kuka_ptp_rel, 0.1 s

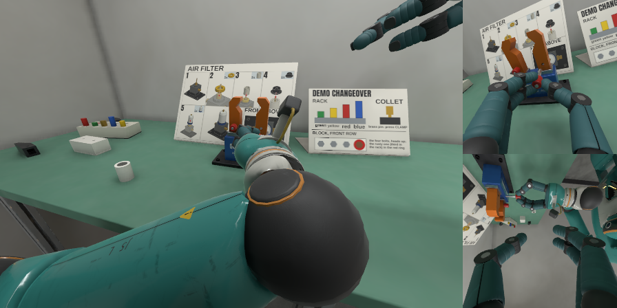R joints 74 28 -20 74 106 -100 -146, 472 5 264, -35 76 -55, -91 -42 0, 42, tips 0 -30 146, 12 29 147, -12 29 147. L joints 24 13 -45 118 -61 -90 133, 477 148 103, 89 43 -12, 37 -86 -34, 3, tips 0 10 144, 12 -11 146, -12 -11 146. Torso joints 480. Base. Head 30 26. Camera 188 46 216, 78 45 -43, 50 -87 0

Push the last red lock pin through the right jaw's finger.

R: GRIP(41.7)
L: PTP_REL {A1 0.24, A2 0.01, A3 0.08, A4 -0.44, A5 -0.04, A6 0.13, A7 0.41}
L: GRIP(0.0)
